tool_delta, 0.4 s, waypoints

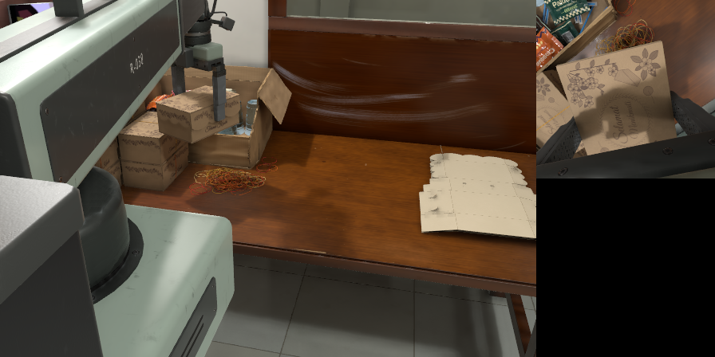R -148 390 1093, 0 100 0, 78 0 -62, 106. Camera 592, 0 46 89, 100 0 0

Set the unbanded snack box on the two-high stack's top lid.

R496411500501500461496
